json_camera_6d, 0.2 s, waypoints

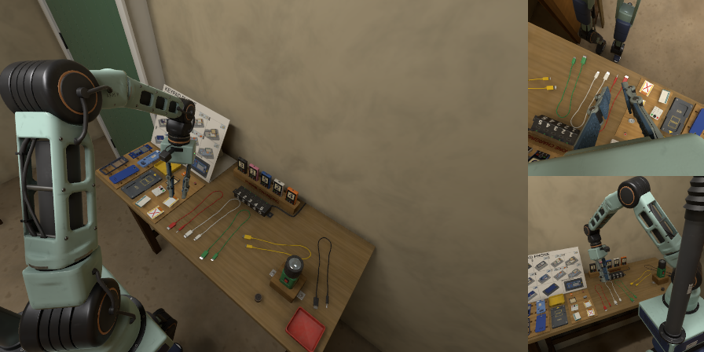R -291 51 845, -18 86 48, -98 -12 -16, 28. Base. Camera 867, 7 -68 -73
{"arm": {"position": [-0.291, 0.051, 0.845], "rotation": [0.080, 0.498, -0.864, -0.980, -0.118, -0.158], "gripper": 0.028}, "base": [0.000, 0.000, 0.000]}

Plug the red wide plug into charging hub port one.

{"arm": {"position": [-0.325, 0.097, 0.895], "rotation": [-0.313, 0.126, -0.941, -0.858, -0.462, 0.224], "gripper": 0.028}, "base": [0.000, 0.000, 0.000]}
